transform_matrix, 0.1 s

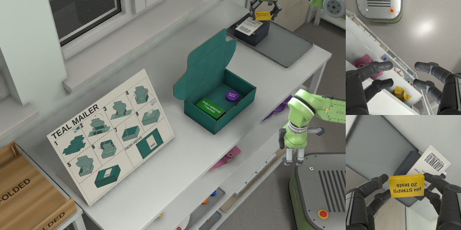R 423 -516 135, 0 -1 -100, 100 -4 0, 67, tips 18 -37 146, 18 46 147, -18 48 147, -18 -32 146. L 453 251 139, -1 0 -100, 0 100 0, 37, tips 18 27 131, 18 -26 131, -18 -26 131, -18 27 131. Base. Camera 844 1121 1370, 0 -65 -76, -100 1 0
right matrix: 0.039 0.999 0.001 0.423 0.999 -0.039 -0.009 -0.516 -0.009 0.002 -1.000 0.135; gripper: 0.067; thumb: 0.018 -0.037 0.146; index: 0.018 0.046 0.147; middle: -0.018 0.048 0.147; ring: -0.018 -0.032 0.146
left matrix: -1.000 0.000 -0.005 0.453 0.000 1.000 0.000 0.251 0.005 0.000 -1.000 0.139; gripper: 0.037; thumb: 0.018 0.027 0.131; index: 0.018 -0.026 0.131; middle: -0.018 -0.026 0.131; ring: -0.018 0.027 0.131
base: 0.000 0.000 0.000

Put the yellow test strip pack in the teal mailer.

right matrix: -0.273 0.962 0.002 0.427 0.962 0.273 0.001 -0.461 0.000 0.002 -1.000 0.135; gripper: 0.052; thumb: 0.018 -0.036 0.146; index: 0.018 0.037 0.147; middle: -0.018 0.037 0.147; ring: -0.018 -0.017 0.143
left matrix: -1.000 0.000 -0.005 0.453 0.000 1.000 -0.002 0.251 0.005 -0.002 -1.000 0.139; index: 0.018 -0.027 0.131; middle: -0.018 -0.026 0.130
